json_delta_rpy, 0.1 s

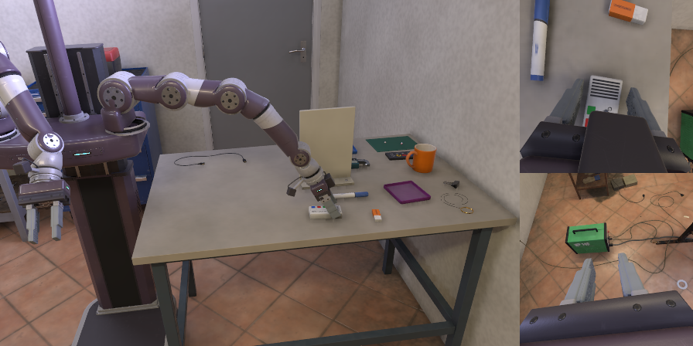R 456 60 1026, 76 7 -65, 10 -100 0, 36. L 161 811 830, 7 49 -87, 99 -15 0, 68. Base. Camera 1222 462 1522, -89 9 -45, 13 99 -4

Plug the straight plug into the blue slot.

{"left": {"position": {"x": 0.2, "y": 0.9, "z": -3.3}}}
